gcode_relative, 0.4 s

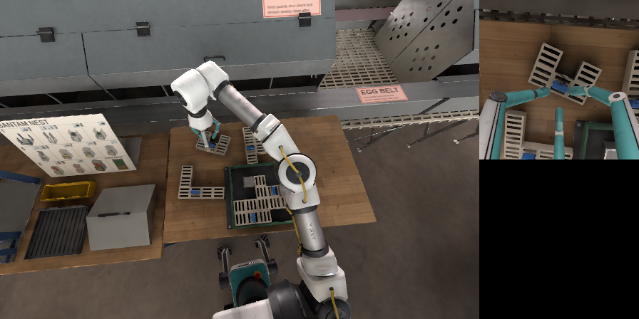R 770 47 89, 1 1 -100, -56 -83 -2, 36, tips 0 -24 200, 22 12 199, -21 12 200. Base. Camera 416 -15 719, 35 -8 -93, -22 -98 0

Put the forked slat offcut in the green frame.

G91 G1 X4.0 Y1.4 Z-15.3 A-0.4 B0.5 C2.5 S36.4
